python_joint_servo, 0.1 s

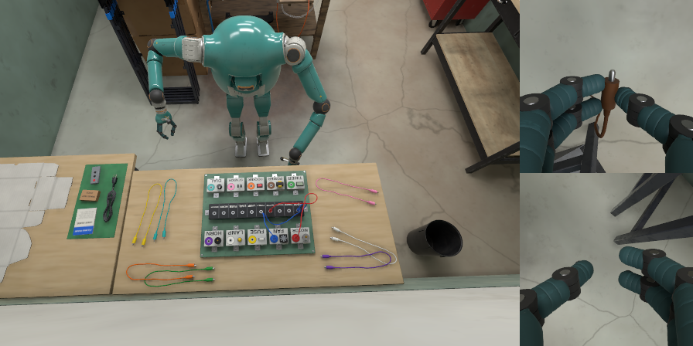R joints -27 49 28 131 52 -57 58, 283 -470 700, 46 0 -89, 59 -75 30, 21, tips 0 -20 146, 12 19 147, -12 18 146. L joints 48 42 -57 72 49 -57 14, 421 264 430, 0 0 -100, -90 44 -1, 8, tips 0 15 146, 12 -9 146, -12 -10 147. Torso joints 389. Base. Camera 1056 42 1951, -38 1 -93, 4 100 -1
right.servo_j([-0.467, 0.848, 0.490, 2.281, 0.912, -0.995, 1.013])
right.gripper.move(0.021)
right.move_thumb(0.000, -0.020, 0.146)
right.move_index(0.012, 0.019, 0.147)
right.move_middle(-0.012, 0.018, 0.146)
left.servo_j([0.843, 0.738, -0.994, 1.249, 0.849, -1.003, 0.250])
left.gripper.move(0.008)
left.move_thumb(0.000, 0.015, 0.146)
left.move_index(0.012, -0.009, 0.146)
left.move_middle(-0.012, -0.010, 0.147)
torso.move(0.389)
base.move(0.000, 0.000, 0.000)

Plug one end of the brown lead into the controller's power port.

right.servo_j([-0.462, 0.847, 0.449, 2.255, 0.895, -1.012, 1.006])
left.servo_j([0.810, 0.691, -0.989, 1.178, 0.854, -0.992, 0.208])
left.gripper.move(0.000)
left.move_thumb(0.000, 0.000, 0.139)
left.move_index(0.012, 0.006, 0.139)
left.move_middle(-0.012, 0.001, 0.142)
torso.move(0.412)
